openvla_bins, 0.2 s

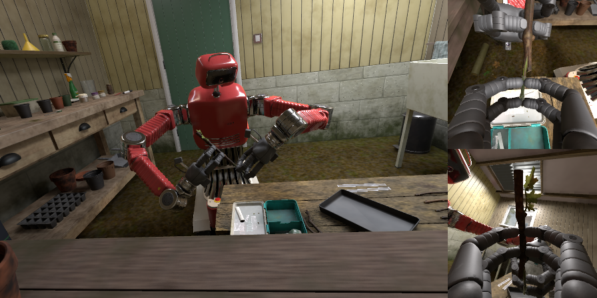R -16 -2 782, 66 -75 4, 11 4 -99, 6, tips 18 -12 129, 18 10 130, -18 11 130, -18 -10 130. L 58 80 793, -64 67 38, 15 -38 91, 0, tips 18 9 130, 18 -7 131, -18 -8 131, -18 9 130. Camera 594, -11 -92 -37

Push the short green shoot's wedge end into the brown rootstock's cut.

128 128 128 128 128 128 0 128 128 128 128 128 128 128 128 128 128 128 128 127 127 128 128 128 128 0 128 128 129 128 127 129 128 126 129 128 130 129
